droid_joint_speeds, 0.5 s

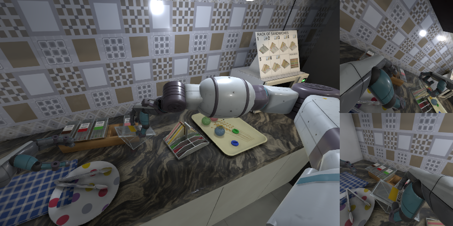R joints 92 70 -75 129 57 -53 77, 632 -177 191, 5 45 -89, 100 -3 4, 26, tips 24 25 134, 25 89 135, 9 56 78. L joints 41 36 -15 114 86 -55 42, 649 75 202, -20 -92 -33, -98 21 0, 82, tips 21 -7 153, 30 -109 155, 6 -110 154. Torso joints 499. Base. Head -34 35. Camera 176 -50 595, 68 -46 -57, -56 -83 0

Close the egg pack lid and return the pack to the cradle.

[0.18, -0.26, 0.02, -0.46, 0.65, 0.02, -1.17, 0.91, 0.000, 0.000, 0.000, 0.000, 0.000, 0.000, 0.000, 0.000, 0.000, 0.02, 0.05, 0.09, -0.02, 0.12, -0.04, -0.01, 0.31, 0.000, 0.000, 0.000, 0.000, 0.000, 0.000, 0.000, 0.000, 0.000, 0.000, 0.000, 0.000, 0.000, 0.00, 0.00]
